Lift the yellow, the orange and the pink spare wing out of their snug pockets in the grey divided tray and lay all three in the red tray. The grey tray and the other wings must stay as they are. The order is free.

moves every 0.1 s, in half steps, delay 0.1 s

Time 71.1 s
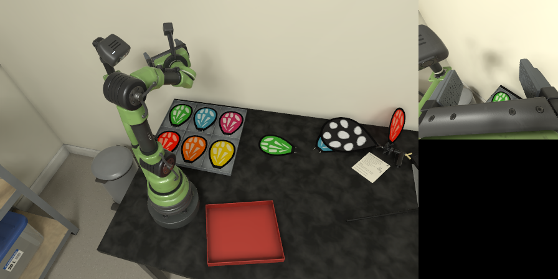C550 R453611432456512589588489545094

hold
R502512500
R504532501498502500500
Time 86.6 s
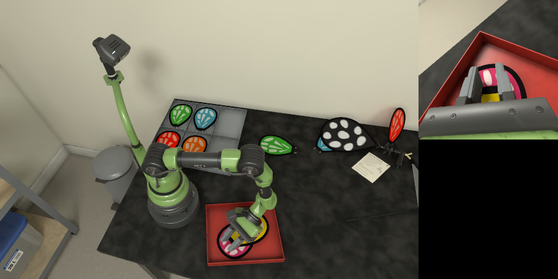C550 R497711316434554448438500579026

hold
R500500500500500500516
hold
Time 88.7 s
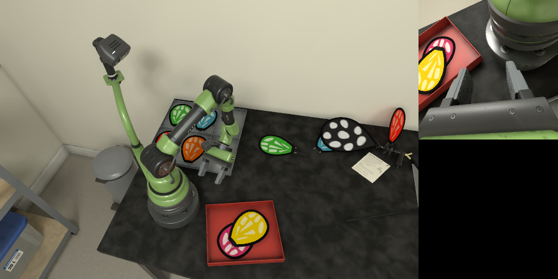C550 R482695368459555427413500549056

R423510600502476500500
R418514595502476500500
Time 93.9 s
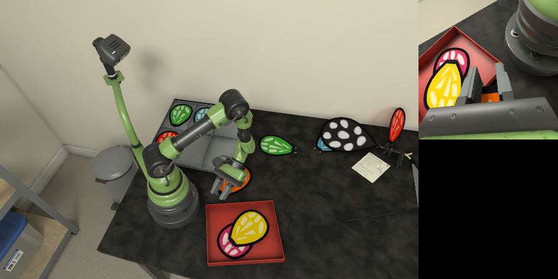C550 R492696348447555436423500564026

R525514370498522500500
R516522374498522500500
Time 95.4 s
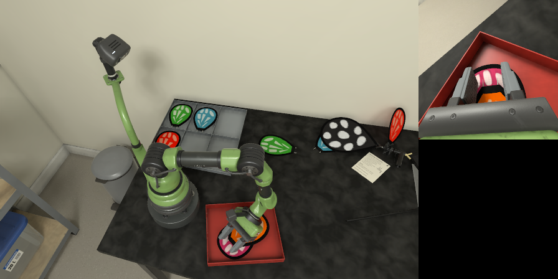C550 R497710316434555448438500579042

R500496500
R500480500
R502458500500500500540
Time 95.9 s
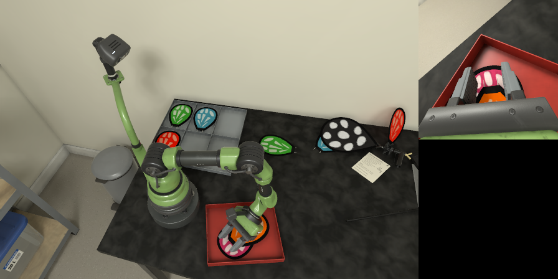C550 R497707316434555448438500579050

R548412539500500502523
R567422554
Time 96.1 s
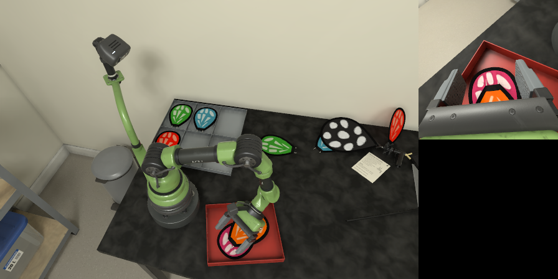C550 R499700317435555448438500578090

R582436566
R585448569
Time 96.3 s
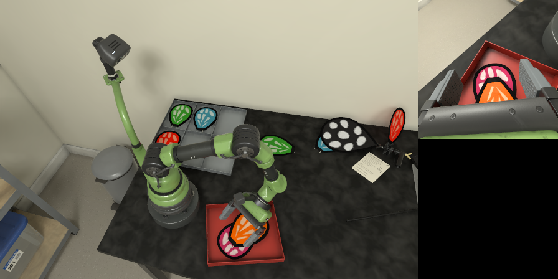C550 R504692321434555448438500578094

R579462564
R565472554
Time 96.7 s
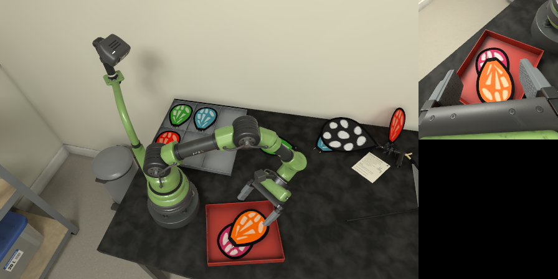C550 R518684332434554448438500579094

R519494515
hold
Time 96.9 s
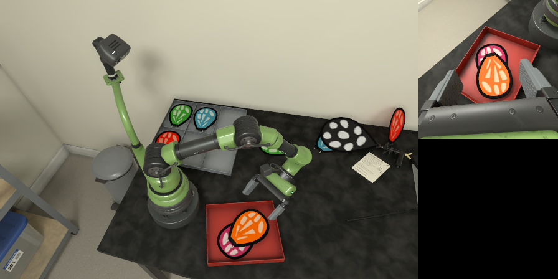C550 R521683335434554448438500579094

hold
hold
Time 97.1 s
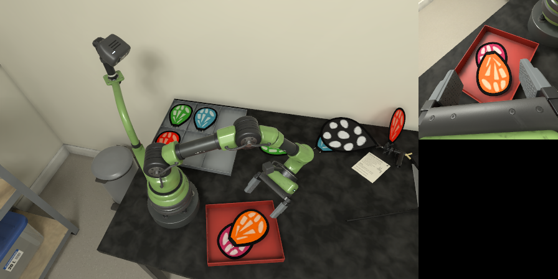C550 R522683336434554448438500579094

hold
hold
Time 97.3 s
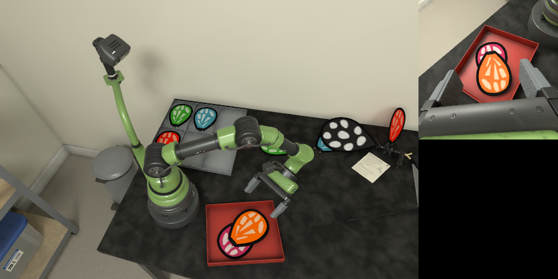C550 R522683336434554448438500579094

hold
hold
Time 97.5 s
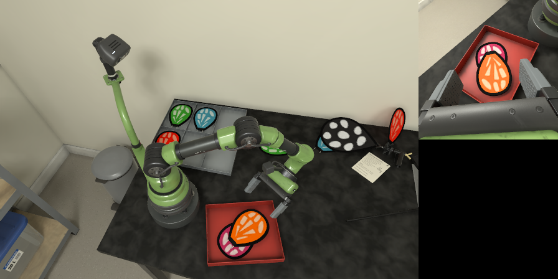C550 R522683336434554448438500579094

hold
hold
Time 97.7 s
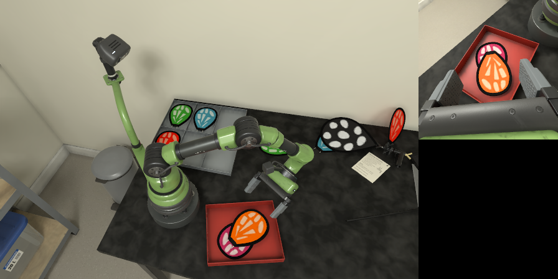C550 R522683336434554448438500579094

hold
hold
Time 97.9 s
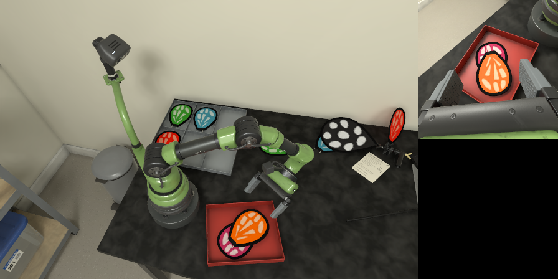C550 R522683336434554448438500579094

done
